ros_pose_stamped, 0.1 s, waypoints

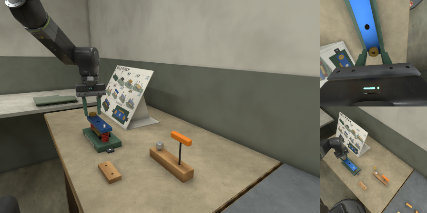R 363 452 100, 0 0 -100, -100 -6 0, 40. Base. Camera 330 -331 342, 38 88 -28, 92 -39 2
pose: {position: {x: 0.3634, y: 0.4524, z: 0.1005}, orientation: {x: 0.729, y: -0.684, z: 0.002, w: 0.001}}
gripper: {position: 0.0403}
base: {forward: 0.0000, left: 0.0000, turn_left: 0.000}

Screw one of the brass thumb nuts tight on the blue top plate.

pose: {position: {x: 0.3636, y: 0.4524, z: 0.0999}, orientation: {x: 0.922, y: -0.387, z: 0.002, w: 0.001}}
base: {forward: 0.0000, left: -0.0004, turn_left: -0.001}
